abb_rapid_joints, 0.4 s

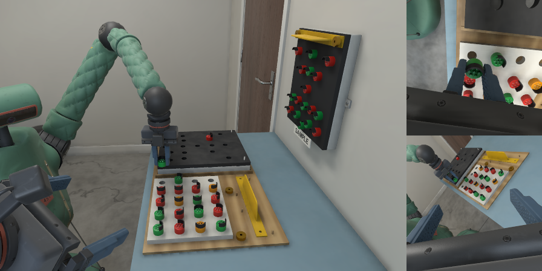R joints 64 101 -24 104 153 -77 -15, 491 -568 311, 43 81 -40, 73 -57 -37, 110. L joints 148 17 -121 112 -38 69 -29, 563 -73 102, 1 0 -100, 99 -13 1, 26. Torso joints 271. Base. Camera 617 -887 561, 9 91 -41, 99 -10 1
T_ROB_R: MoveAbsJ [64.2,100.7,-24.2,104.1,153.2,-77.1,-15.0], vmax, fine, tool0;
T_ROB_R: g_MoveTo 110.0;
T_ROB_L: MoveAbsJ [148.4,17.0,-120.5,111.5,-38.5,69.1,-28.8], vmax, fine, tool0;
T_ROB_L: g_MoveTo 26.2;
Set_torso [270.8];
Set_base [0.0,0.0,0.0];

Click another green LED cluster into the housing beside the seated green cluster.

T_ROB_R: MoveAbsJ [64.2,100.6,-24.1,104.0,153.2,-77.2,-14.9], vmax, fine, tool0;
T_ROB_L: MoveAbsJ [145.4,23.7,-118.4,109.9,-42.8,75.5,-48.3], vmax, fine, tool0;
T_ROB_L: g_MoveTo 14.2;
Set_torso [270.0];
Set_base [-0.1,-0.1,0.0];
